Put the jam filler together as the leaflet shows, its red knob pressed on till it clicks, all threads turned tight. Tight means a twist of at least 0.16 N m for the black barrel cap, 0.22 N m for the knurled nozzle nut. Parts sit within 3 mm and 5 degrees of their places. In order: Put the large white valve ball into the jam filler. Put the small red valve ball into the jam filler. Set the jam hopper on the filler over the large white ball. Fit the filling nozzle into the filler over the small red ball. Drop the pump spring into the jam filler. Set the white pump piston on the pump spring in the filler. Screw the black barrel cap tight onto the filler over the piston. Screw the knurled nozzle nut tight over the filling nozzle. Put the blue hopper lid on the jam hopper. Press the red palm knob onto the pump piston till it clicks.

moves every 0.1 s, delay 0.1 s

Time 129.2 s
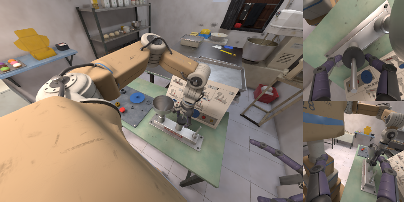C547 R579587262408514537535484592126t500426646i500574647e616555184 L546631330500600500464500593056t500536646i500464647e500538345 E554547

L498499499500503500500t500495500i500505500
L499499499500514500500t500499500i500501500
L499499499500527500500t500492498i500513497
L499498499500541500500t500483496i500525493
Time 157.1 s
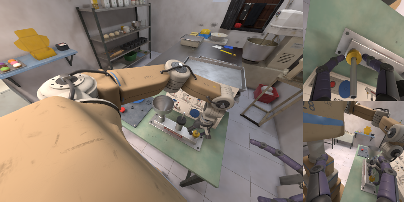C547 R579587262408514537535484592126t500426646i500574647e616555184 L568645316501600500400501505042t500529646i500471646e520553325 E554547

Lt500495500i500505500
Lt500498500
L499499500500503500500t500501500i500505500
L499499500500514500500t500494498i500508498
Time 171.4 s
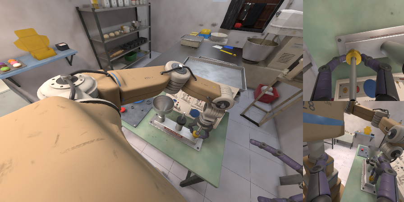C547 R579587262408514537535484592126t500426646i500574647e616555184 L568646316500600500437500578031t500524645i500476646e520552324 E554547

L499497499500557499500
L499497499500557499500
L499498499500557500500
L499498499500558500500
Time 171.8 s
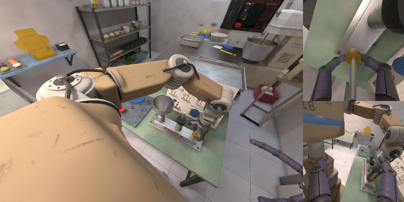C547 R579587262408514537535484592126t500426646i500574647e616555184 L568646316500600500518500598031t500524645i500476646e522547323 E554547

L499497499500558500500
L499498499500558500500e503495494
L499498499500558500500e502501496
L499497499500558500500e500502497
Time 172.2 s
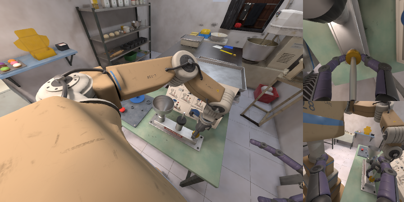C547 R579587262408514537535484592126t500426646i500574647e616555184 L568646316499600500587501550031t500524645i500476646e523544322 E554547

L499498499500557499500e501502499
L499498499500557499500e501501499
L498497499500558500500e501501498
L498498499500557500500e501501498
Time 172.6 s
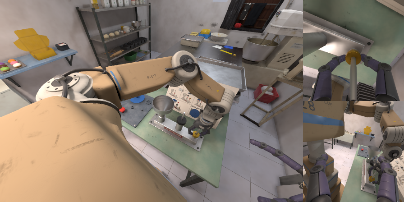C547 R579587262408514537535484592126t500426646i500574647e616555184 L568646316499600500594501467031t500524645i500476646e523544322 E554547

L499498500500555500500e500502498
L499497500500549500500
L498498500500541500500e501501498
L498498499500533500500
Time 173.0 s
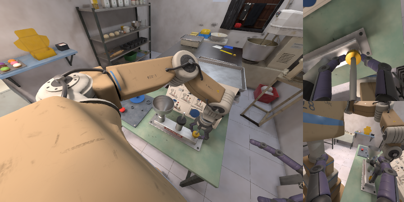C547 R579587262408514537535484592126t500426646i500574647e616555184 L568646316499600501548501412031t500524645i500476646e523544322 E554547

L498498500500531500500e500502499
L499498500500530500500
L499497500500529500500
L498497500500528499500
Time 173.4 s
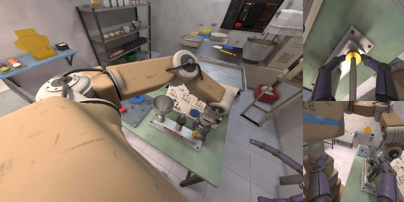C547 R579587262408514537535484592126t500426646i500574647e616555184 L568646316500600501505501400031t500524645i500476646e523543321 E554547

L498498500499525499500
L498498500499521500500
L498498500500513500500
hold
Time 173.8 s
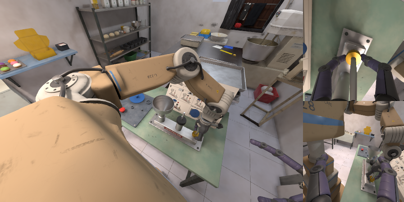C547 R579587262408514537535484592126t500426646i500574647e616555184 L568646316500600500477500403031t500524645i500476646e523541321 E554547

hold
Lt500472487i500540480
Lt500490497i500515496
Lt500501500i500499500
Lt500503500i500497500
Lt500505500i500496500
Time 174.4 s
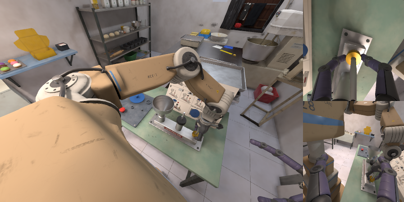C547 R579587262408514537535484592126t500426646i500574647e616555184 L568646316500600500477501403035t500526645i500474646e523541321 E554547

Lt500507500i500493500
Lt500507500
Lt500504500i500496500
L498496499
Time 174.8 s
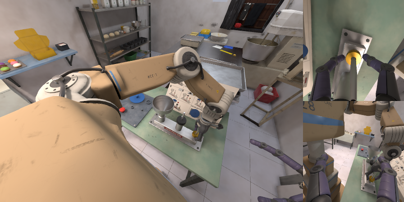C547 R579587262408514537535484592126t500426646i500574647e616555184 L568646316500600500476500403049t500533645i500468646e523541321 E554547

L498486499
L498473500500498500500
L499459500500493498500
L498449500499488496500
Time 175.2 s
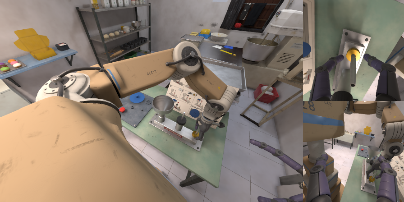C547 R579587262408514537535484592126t500426646i500574647e616555184 L568638316501600500478501402050t500534645i500467646e521533324 E554547

L497447501499486495500
L496452504499486495500
L493465512499488496500
L489478523500489496500
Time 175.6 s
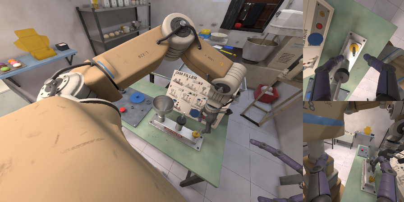C547 R579587262408514537535484592126t500426646i500574647e616555184 L567617317509600501498501400050t500534645i500467646e513520331 E554547

L483493537500488495500
L477503548500485494500
L472507554501483494500
L468507555502482494500
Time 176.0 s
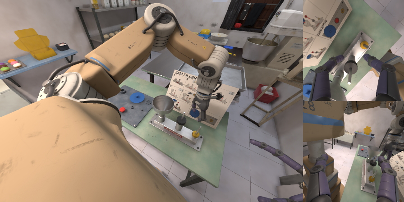C547 R579587262408514537535484592126t500426646i500574647e616555184 L560615335516599503518500402050t500534645i500467646e498521343 E554547

L466507553502483494500
L464508553502483494500
L462508550503482495500e456518519
L459508547503482496500e457519515
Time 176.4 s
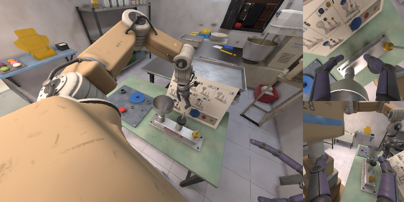C547 R579587262408514537535484592126t500426646i500574647e616555184 L545619358523597511543500410050t500534645i500467646e478526353 E554547

L457508545502483497500e460518510
L455507543502482498500e462515506
L453507540502482499500
L451507538502482499500
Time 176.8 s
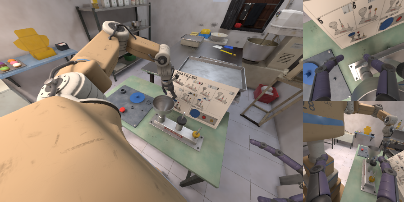C547 R579587262408514537535484592126t500426646i500574647e617555183 L526623378523595520566500425050t500534645i500467646e459532356 E554547

L449507535501483500500
L447507532500482500500
L445507530500482501500
L444507527500482501500
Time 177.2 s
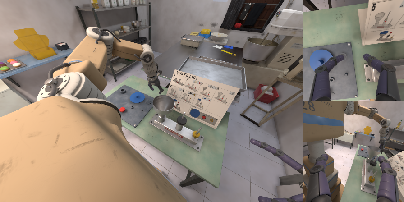C547 R579587262408514537535484592126t500426646i500574647e617555183 L503626393517595526584500445050t500534645i500467646e445537354 E554547

L444506524500482501500
L443506522500483500500
L449508517500485500500
L457513513501486501500
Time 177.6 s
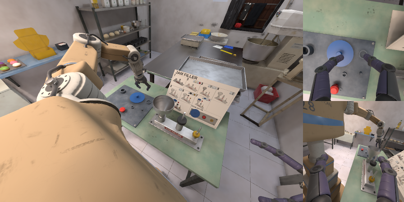C547 R579587262408514537535484592126t500426646i500574647e617555183 L478630404510595528595499468050t500534645i500467646e434540351 E554547

L474522507501488501500
L486531503501490500500
L495530500
L499522498501499500500
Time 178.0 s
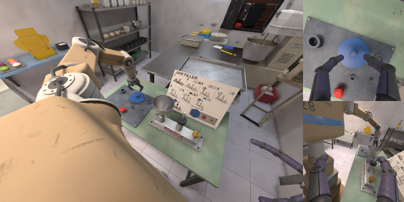C547 R579587262408514537535484592126t500426646i500574647e617555184 L468642407504595530599500484050t500534645i500467646e436544351 E554547

L500511498
hold
hold
hold
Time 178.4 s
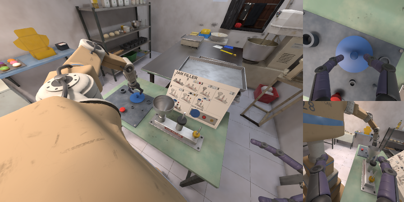C547 R579587262408514537535484592126t500426646i500574647e617555183 L468647407504595530599500485050t500534645i500467646e437545352 E554547

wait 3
L501497498
L501497497
hold
hold
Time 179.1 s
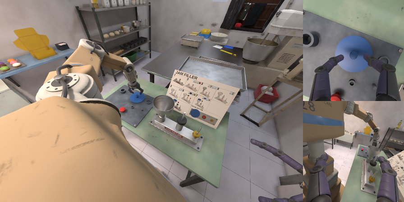C547 R579587262408514537535484592126t500426646i500574647e617555184 L468646407504595530599500484050t500534645i500467646e437545352 E554547

L500508499t500497500i500503500
L500517499t500496500i500505500
L500518499
L500514499t500496500i500504500e509512501
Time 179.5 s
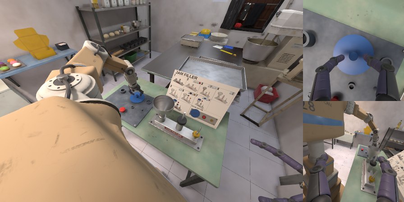C547 R579587262408514537535484592126t500426646i500574647e617555184 L469652407504595530599500485043t500531645i500471646e441547353 E554547

L500507498t500496500i500503500
L499501498t500492499i500513497
Lt500498500i500501500
Lt500488497i500519494
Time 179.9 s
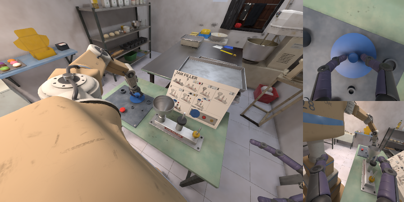C547 R579587262408514537535484592126t500426646i500574647e617555184 L469655407504595530599500485029t500524645i500479645e441550353 E554547

Lt500497501i500502502
hold
Lt500500501i500500501
Lt500491496i500514494
Lt500480492i500528487
Lt500479491i500529486
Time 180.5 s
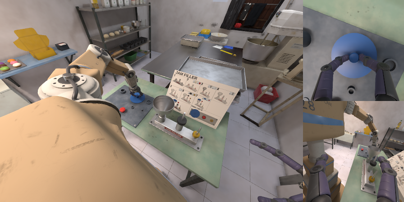C547 R579587262408514537535484592126t500426646i500574647e617555184 L469655407504595530599500484019t500520645i500483645e441550353 E554547

Lt500480492
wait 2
L501486498
L503472498
L509459498502500499500
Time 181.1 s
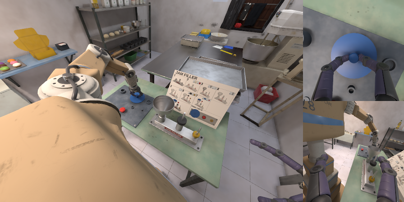C547 R579587262408514537535484592126t500426646i500574647e617555183 L469652407504595530599500484018t500519645i500484645e439547352 E554547

L515449496503501499500
L520444495503503500500
L525441494504505500500
L529442491505506499500
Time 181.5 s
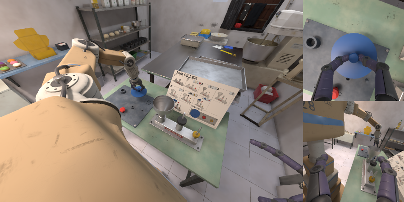C547 R579587262408514537535484592126t500426646i500574647e617555184 L477630406507594535598500481018t500519645i500484645e433541350 E554547

L532447487505507499500
L540454481504508499500
L546463476503508499500
L550471471502506499500e534485510
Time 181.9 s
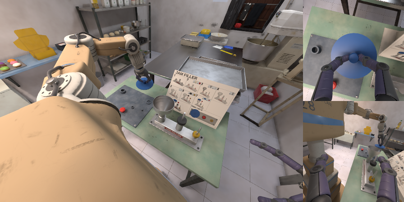C547 R579587262408514537535484592126t500426646i500574647e617555184 L492609400513591540596500471018t500519645i500484645e437537352 E554547

L551476466502504500500e540479509
L548477462500501500500e546469505
L543476458498498500500e550460499
L534475452496493501500e550455492
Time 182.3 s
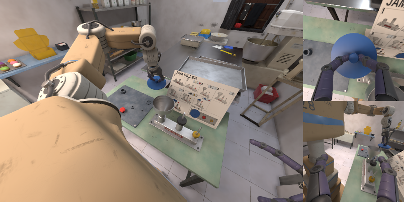C547 R579587262408514537535484592126t500426646i500574647e617555184 L514599386515590541594500467018t500519645i500484645e455524354 E554547

L524474447495490502500e546452485
L510477444494491502500e532455480
L499481444493493502500e519460478
L493487450493496501500e511470481
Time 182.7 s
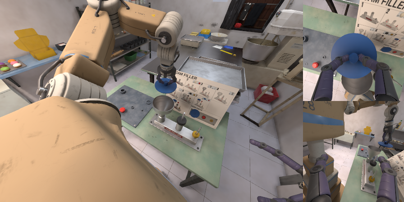C547 R579587262408514537535484592126t500426646i500574647e616555184 L522590363508593537598500478018t500519645i500484645e468504346 E554547

L492496460495498501500
L493512472496500501500
L494524481
L496527490
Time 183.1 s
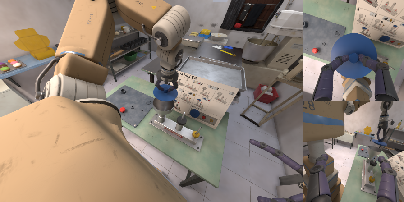C547 R579587263408514537535484592126t500426646i500574647e616555184 L519592349506595531598500480018t500519645i500484645e472502345 E554547

L498524495
L499514497499500500500
hold
hold
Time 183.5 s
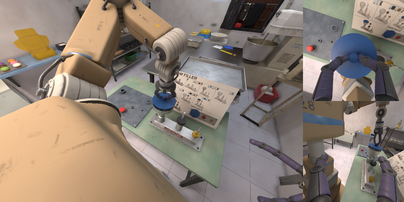C547 R579587262408514537535484592126t500426646i500574647e616555184 L519600347506595530598501480018t500519645i500484645e475506346 E554547

hold
hold
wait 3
L498499500
hold
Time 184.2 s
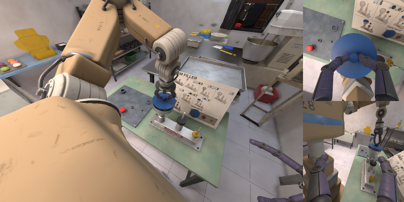C547 R579587262408514537535484592126t500426646i500574647e616555184 L519600347506595530598500480018t500519645i500484645e474506346 E554547

L499499499
hold
hold
L499500499500501499500
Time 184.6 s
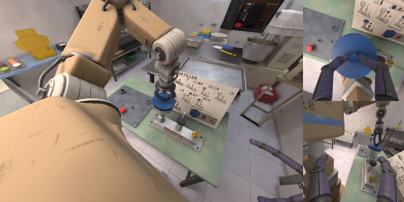C547 R579587262408514537535484592126t500426646i500574647e616555184 L518600347506595530598500480018t500519645i500484645e474506346 E554547

L499502499
L499504499
L500506498
L499507498
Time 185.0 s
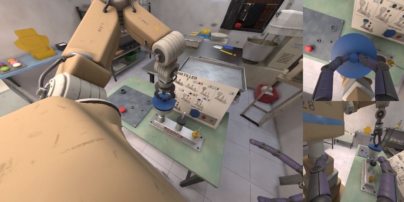C547 R579587262408514537535484592126t500426646i500574647e616555184 L518603347507595530598500480018t500519645i500484645e475508347 E554547

L499506499
L499503499
hold
hold
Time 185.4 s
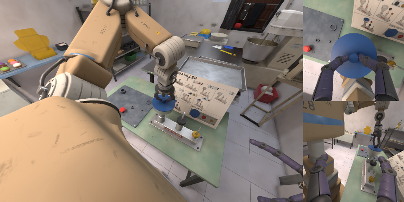C547 R579587262408514537535484592126t500426646i500574647e616555184 L518605347507595530598500480019t500519645i500483645e475509348 E554547

hold
Lt500490497i500515495
Lt500501500i500501500
Lt500502500i500498500
Lt500504500i500496500
Lt500510500i500488500
Lt500518500i500480500
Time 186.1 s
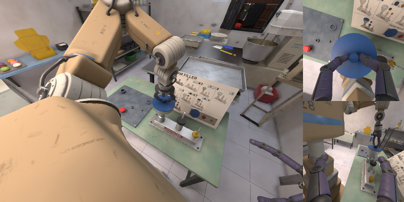C547 R579587262408514537535484592126t500426646i500574647e616555184 L518605347507595530598500480028t500524645i500479646e475509348 E554547

Lt500514501i500484501
hold
hold
hold
